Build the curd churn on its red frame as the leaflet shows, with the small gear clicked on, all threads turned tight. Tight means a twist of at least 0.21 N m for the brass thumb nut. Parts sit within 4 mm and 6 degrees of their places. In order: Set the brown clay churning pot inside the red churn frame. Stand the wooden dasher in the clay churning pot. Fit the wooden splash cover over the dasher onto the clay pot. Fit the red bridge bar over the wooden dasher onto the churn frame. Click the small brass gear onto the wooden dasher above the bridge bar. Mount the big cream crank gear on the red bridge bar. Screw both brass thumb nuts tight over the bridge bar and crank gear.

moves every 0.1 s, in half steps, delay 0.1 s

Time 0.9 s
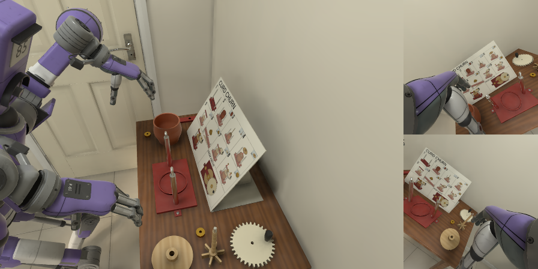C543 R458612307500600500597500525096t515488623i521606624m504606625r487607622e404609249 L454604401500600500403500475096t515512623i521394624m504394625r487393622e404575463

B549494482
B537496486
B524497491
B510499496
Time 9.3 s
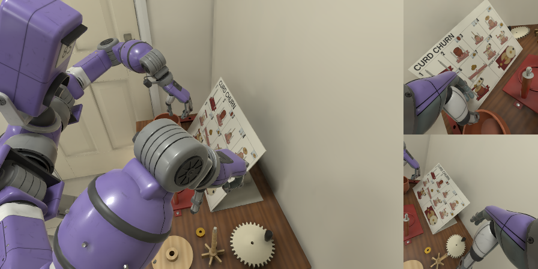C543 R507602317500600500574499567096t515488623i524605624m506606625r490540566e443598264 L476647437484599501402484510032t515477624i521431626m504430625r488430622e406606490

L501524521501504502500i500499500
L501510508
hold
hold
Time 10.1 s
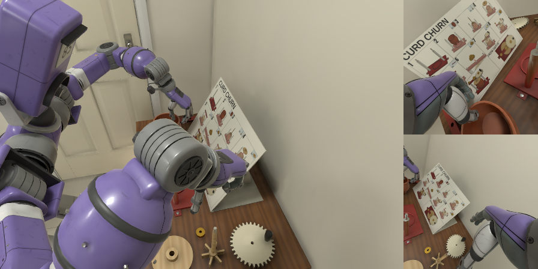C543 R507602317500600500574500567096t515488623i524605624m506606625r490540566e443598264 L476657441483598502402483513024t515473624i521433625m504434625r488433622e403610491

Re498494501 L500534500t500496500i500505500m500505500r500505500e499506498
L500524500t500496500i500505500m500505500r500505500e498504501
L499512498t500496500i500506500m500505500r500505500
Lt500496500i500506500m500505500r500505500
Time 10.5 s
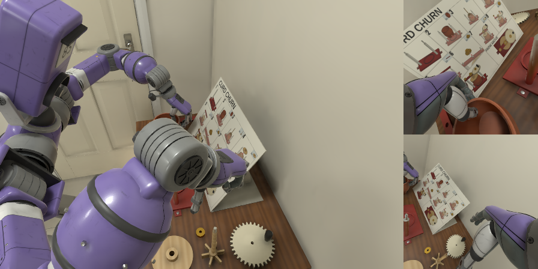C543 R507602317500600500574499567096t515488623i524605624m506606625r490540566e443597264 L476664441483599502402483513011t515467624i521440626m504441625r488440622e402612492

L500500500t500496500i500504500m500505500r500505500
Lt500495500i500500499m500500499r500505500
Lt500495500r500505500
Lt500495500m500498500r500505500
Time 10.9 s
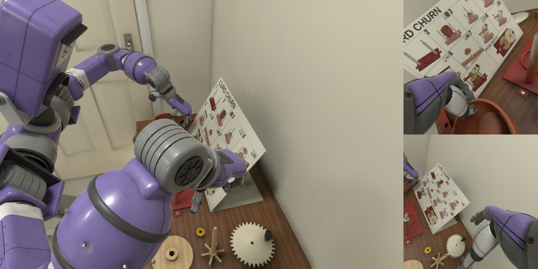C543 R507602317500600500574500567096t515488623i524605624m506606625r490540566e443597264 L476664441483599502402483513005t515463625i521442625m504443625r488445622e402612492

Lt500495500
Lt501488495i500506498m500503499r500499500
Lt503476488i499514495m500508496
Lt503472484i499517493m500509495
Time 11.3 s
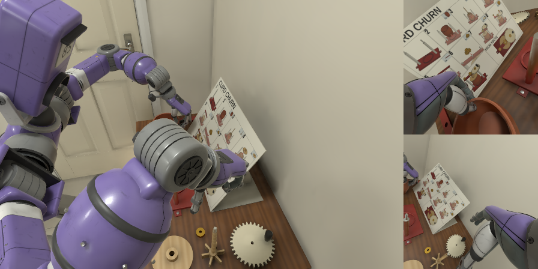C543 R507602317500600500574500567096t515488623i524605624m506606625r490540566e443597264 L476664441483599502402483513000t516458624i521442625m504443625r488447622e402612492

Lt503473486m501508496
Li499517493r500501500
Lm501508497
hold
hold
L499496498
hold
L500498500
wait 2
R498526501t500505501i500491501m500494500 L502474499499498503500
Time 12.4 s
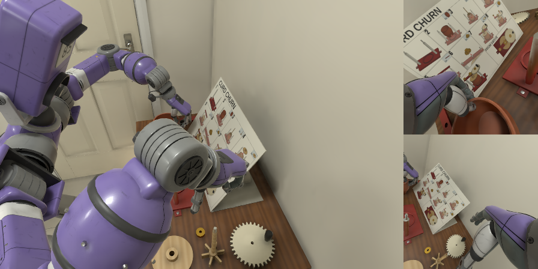C543 R507602317500600500574500567096t515488623i524605624m506606625r490540566e443597264 L476664441483599502402483513000t515457623i521443625m504443625r488448622e402612492

R498556501502500499500t500511501i500486501m500489500 L507450496501494502500
R499580498503500497500t500511501i500486500m500488500 L518438490500482500500t504472485i498518492m500509495
R501596496503500497500t500513500i500489500m500488500 L525440487500470500500t505469483i498519491m500510495
R499602498503500497500t500512500i500488500m500488500 L530444483501462502500
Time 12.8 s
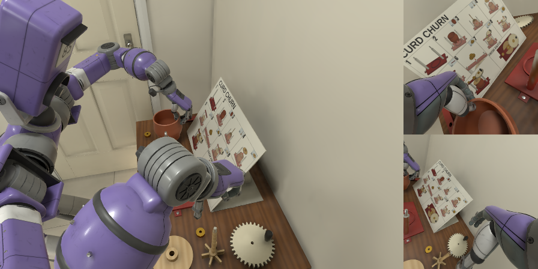C543 R507612317501600501574498567081t515498624i524592625m506596625r490540566e440602261 L477656440483599501402483507000t515458623i520443625m504443625r488448622e404610491

R499594498505500496500t500512500i500487500m500488500 L532452483501462502500m501509496
R497578499503498497500t500513500i500488500m500488500 L532458483501462502500i504520491e549468469
R497556499501500497500t500511500i500495500m500488500 L532462483501462502500e546468468
R500528500501500497500t500509500i500496500m500495500e489504493 L532464481500462500500e543472466
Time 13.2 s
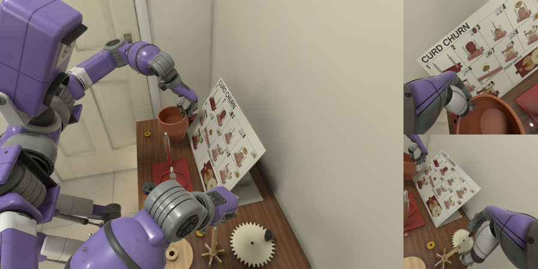C543 R507632317504600503574495567052t515512624i524577625m506581625r490540566e433609256 L484646436483598496404483480000t515458623i516443624m504444624r488448622e414604485

R500508500t500502500m500495500 L532466481500462500500e543474464
Rt500503500 L533464478500462500500
Rt500506499i499496499m500495499r500500499 L534466476501464502500t504469484i503521491
Rt500501500i500499500m500499500r500499500 L534466469501464502500
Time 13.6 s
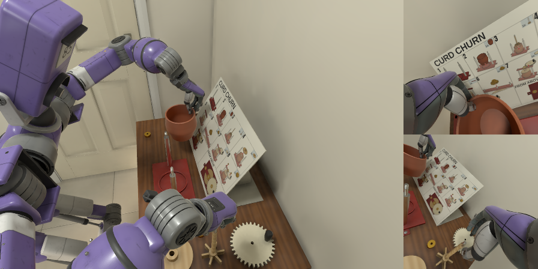C543 R507636317505600504574494567039t515519624i524573625m506573625r490540566e432610255 L491639432485599492413483453000t515458623i516443624m504444624r488448622e424598478

Rt499500500r500499500 L533468461500464500500
Rt500498500r500500501 L534470444500468500500t502469483i496518492
Rr500501500 L534476425500476500500i495515493r500502498
L524488409498492501500i496517492e545482426
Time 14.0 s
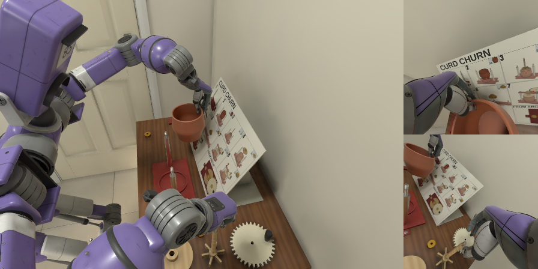C543 R507636317505600504574494567035t515522624i524572625m506572625r490540566e432610255 L499632423487599488428483433000t516458624i524445625m504444624r488447622e434594465

L514502404498510501500r500503499e535488435
L508512411500524500500
L503520423500532500500r501503499
L501524434498536501500r501500500
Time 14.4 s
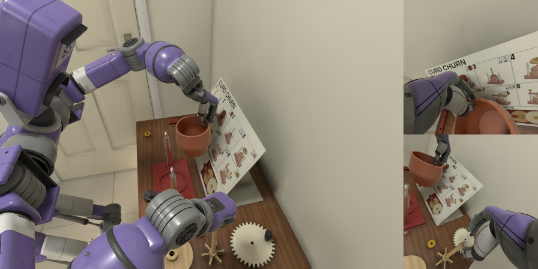C543 R507636317505600504574494567036t515521624i524572625m506572625r490541566e432610255 L503632404487599489426483435000t516458624i525444625m504444624r487450621e442592451

L497526446498538501500
L493526456498538501500i495518491r500501499
L491526461498538501500
L483528463499538503500r500503498e501512504
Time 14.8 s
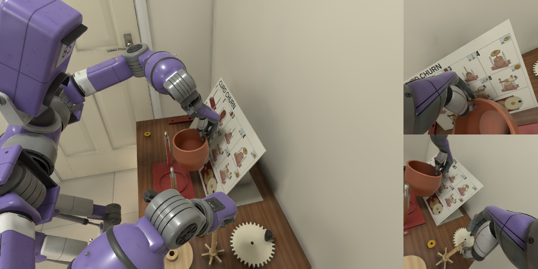C543 R507636317505600504574494567036t515521624i524572625m506572625r490541566e432610255 L502639391484599494409483461000t517458624i526445625m504444624r488449621e445596447

L478528467499538503500
L473528471498536501500
L467530471498536501500
L459530472499536503500
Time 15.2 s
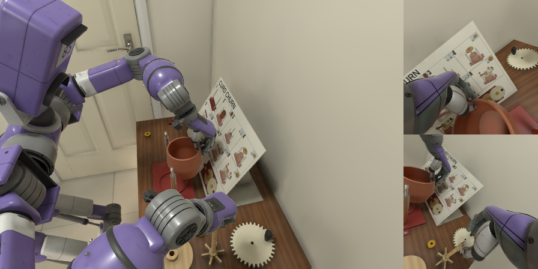C543 R507636317505600504574494567036t515521624i524572625m506572625r490541566e432610255 L497646384483599498402483487000t517458624i526445624m504444624r488450620e445600449

L452530472499536503500
L454524477501528502500
L463516483501520502500t503469483i493518490r501503499
L480510490499512503500
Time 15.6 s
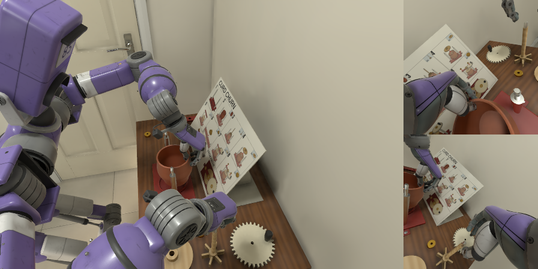C543 R507636317505600504574494567036t515521624i524572625m506572625r490541566e432610255 L489651379483599502402483508000t517458624i526445624m504444624r488450620e445603451

hold
L500498500
Li493519490r500504498
hold
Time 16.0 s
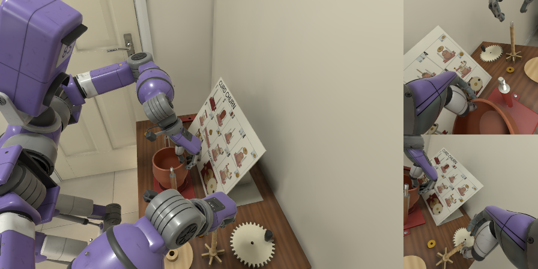C543 R507636317505600504574494567036t515521624i524572625m506572625r490541566e432610255 L486653378483598502402483514000t517458624i527446624m504444624r488450620e445604452

hold
Li499519491r500501500
L500498500501500502500
Lt505469483m501507497r500498501
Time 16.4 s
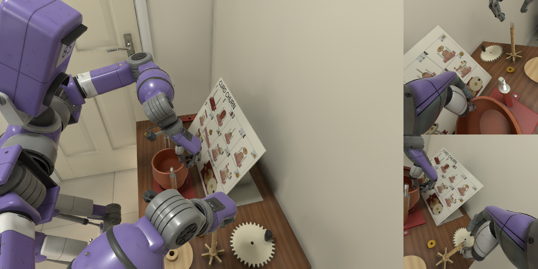C543 R507636317505600504574494567036t515521624i524572625m506572625r490541566e432610255 L486653378483598502402483514000t515458624i520444624m504444624r488453619e445604452

Li496520490
Li495520490r501501499
Lr501503498
L501506502503500503500i500519491r500501500e501496497
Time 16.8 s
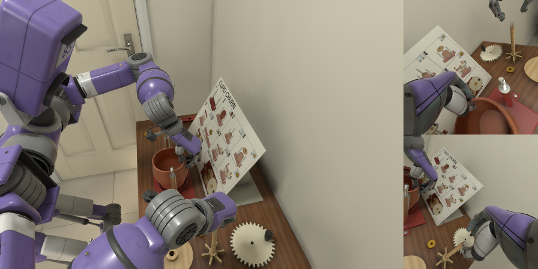C543 R507636317505600504574494567036t515521624i524572625m506572625r490541566e432610255 L486653378483598502403482514000t515458624i520444624m505444625r488451620e445604452

L501518502506500506500e504500492
L503526501508500506500e505502490
L503522501t506470484i504518493r500499500
L500520500
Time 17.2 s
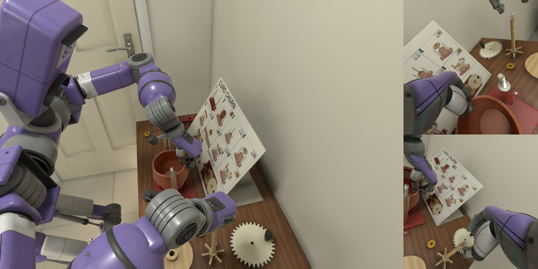C543 R507635317505600504574494567036t515521624i524572625m506572625r490541566e432610255 L486656378480598506403480513000t514458624i516443624m505444625r488452620e446604450

L498518501i501520491
L500512500t503470484i496521490r500501500
hold
L500500500
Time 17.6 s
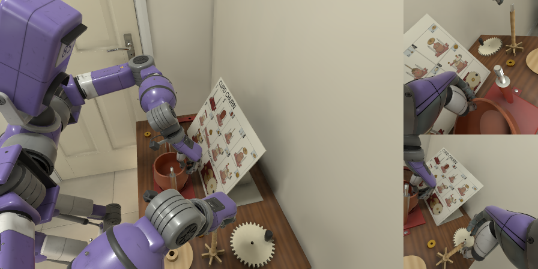C543 R507636317505600504574494567036t515521624i524572625m506572625r490541566e432610255 L486661379480598507403480513000t516458624i523444625m505444625r488450620e446606450

hold
hold
L500500500500500500500t502484493i498510496m500504498
L500498500t501500500i500501500m500501500r501500500
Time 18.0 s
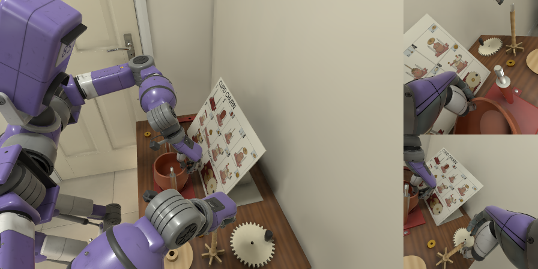C543 R507636317505600504574494567036t515521624i524572625m506572625r490541566e432610255 L486661379481598506403480513000t516458624i522444625m505444625r488451620e446607450

Lt500501500i500499500m500499500r500499500
Lt500501500i501498500m500498500r500498500
Lt500501500i500498500m500497500r499497500
Lt500501499i500497500m500496500r500496500
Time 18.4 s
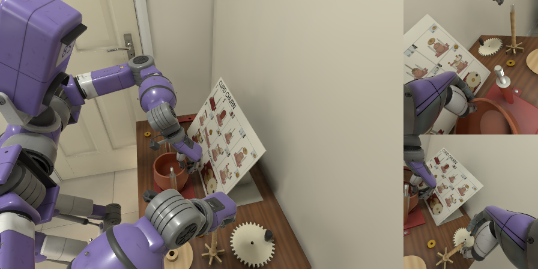C543 R507636317505600504574494567036t515521624i524572625m506572625r490541566e432610255 L486660379480598506403480513003t516461624i522442625m505443625r488450620e446606450

Lt500511499i500491500m500491500r500488501
Lt499511500i500492500m500493500r500490501
Li499495501m499495501r499490501
L500496500r499494501
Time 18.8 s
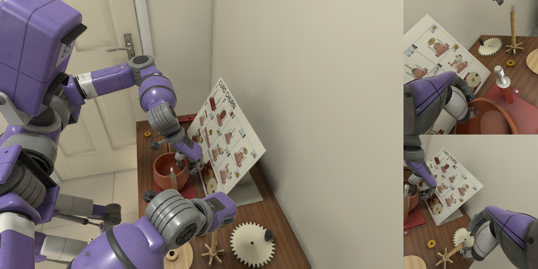C543 R507636317505600504574494567036t515521624i524572625m506572625r490541566e432610255 L486660379480598506403480513021t515471624i522434625m505434625r488439621e446606450

L500476500
L499456503r500498500
L499456509499504498500
L501466521499512496500
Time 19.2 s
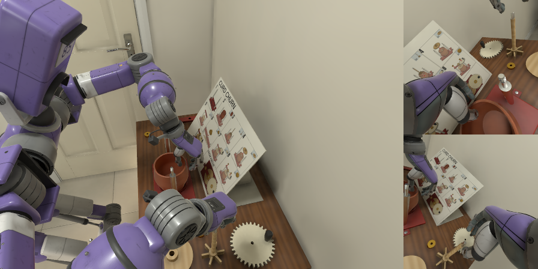C543 R507636317505600504574494567036t515521624i524572625m506572625r490541566e432610255 L486654379481598506403480513024t515473624i521434626m504433626r487434622e446604451

L501476540498522494500
L500484555496528495500
L499490566496532495500e457510572
L497494566496534495500e453508567
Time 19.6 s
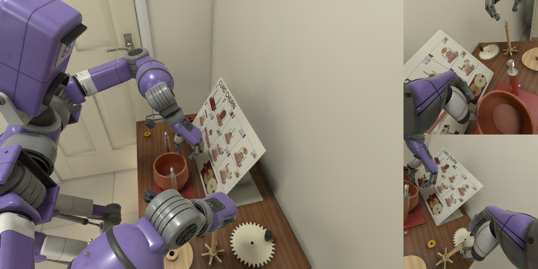C543 R507636317505600504574494567036t515521624i524572625m506572625r490541566e432610255 L487650388486599507406484530024t515473624i521434626m504433626r487434621e441603460

L493496568496534495500
L491498568496534493500
L486504572494534496500
L483506573494534496500
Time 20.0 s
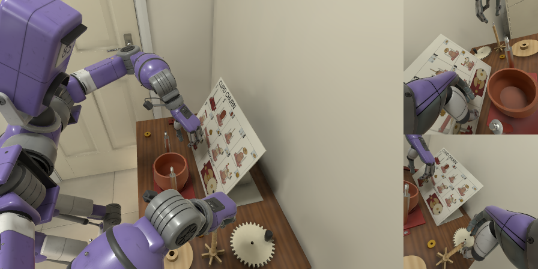C543 R507636317505600504574494567036t515521624i524572625m506572625r490541566e432610255 L485649403493599507416490553024t515473624i521434626m504433626r487434621e430607474

L479508577494534496500
L476508580494534496500
L475508582492534496500
L476510578492532496500e436514534
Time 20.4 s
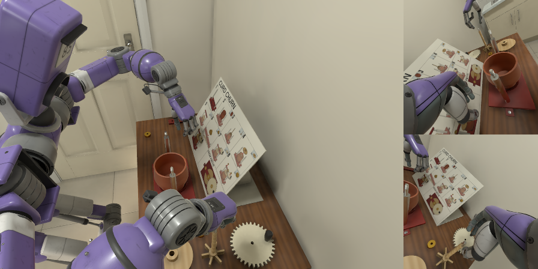C543 R507636317505600504574494567036t515521624i524572625m506572625r490541566e432610255 L481650419497600504431495573024t515473624i521434626m504433626r487434621e415612485

L480508566495528497500e453508522
L485506549497522499500e465506516
L493504528
L499502509500504500500
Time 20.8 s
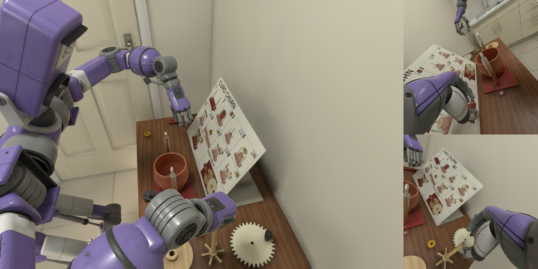C543 R507636317505600504574494567036t515521624i524572625m506572625r490541566e432610255 L477652432500600500446500584024t515473624i521434626m504433626r487434621e404615491

hold
hold
R500524500t500502500i500497500m500497500
R498546501t500504500i500495500m500495500
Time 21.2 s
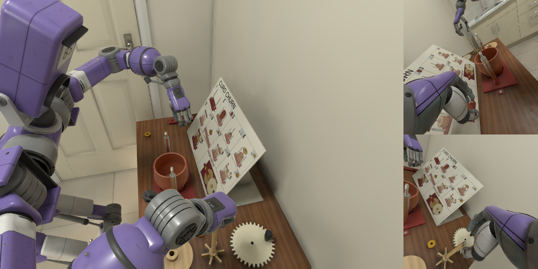C543 R507637317505600504574494567035t515521624i524571625m506572625r490541566e432611255 L477652432500600500447500585024t515473624i521434626m504433626r487434621e404615491

R498556501501500502500i500495500m500495500
R500552500t500504500i500495500m500495500
R499542498t500503500i500495500m500495500
R499530498t500503500i500495500m500495500
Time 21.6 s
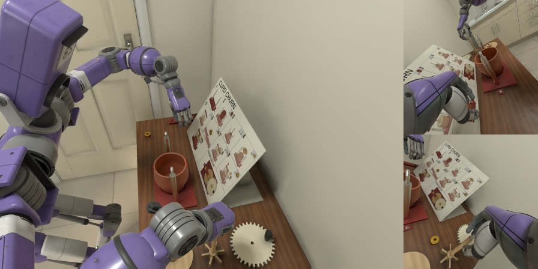C543 R507648317504600504574495567024t515526624i524565625m506565625r490541566e430613254 L477652432500600500447500585024t515473624i521434626m504433626r487434621e404615491

R500514500t500503500i500495500m500495500
Rt500503500i500495500m500495500
Rt500504500i500495500m500495500
Rt500504500i500496500m500496500
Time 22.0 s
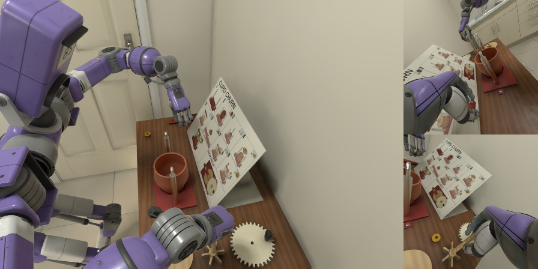C543 R507650317504600504574494567015t515529624i524559626m506560626r490541566e430614254 L477652432500600500447500585024t515473624i521434626m504433626r487434621e404615491

Rt500504500
Rt500504500
Rt500504500
R500498500t499504500
